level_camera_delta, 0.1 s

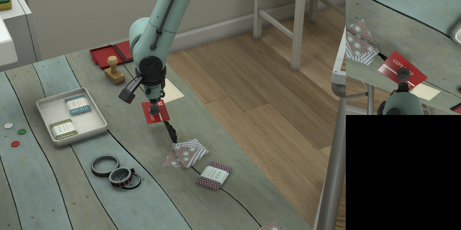R -91 816 1087, 0 100 0, -94 0 35, 0. Camera 872, -4 60 80, 100 6 0

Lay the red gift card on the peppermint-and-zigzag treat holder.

R528504462500500500500
